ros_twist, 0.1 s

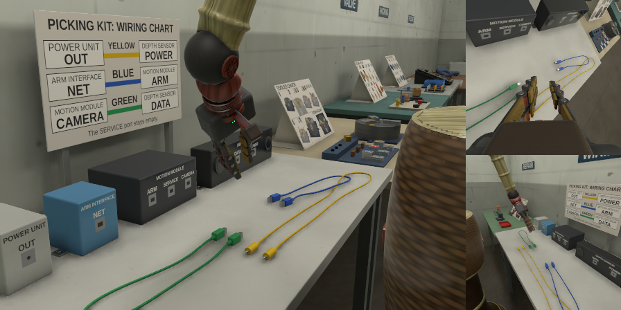R 510 -83 169, 17 -63 -76, -47 -73 50, 28. Base. Camera 95 666 405, 48 -84 -25, -87 -50 1

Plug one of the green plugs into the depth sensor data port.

twist: {linear: {x: 0.032, y: 0.060, z: -0.090}, angular: {x: 0.50, y: -0.45, z: -0.84}}
gripper: {position: 0.028}
cmd_vel: {linear: {x: 0.000, y: 0.000}, angular: {z: 0.00}}
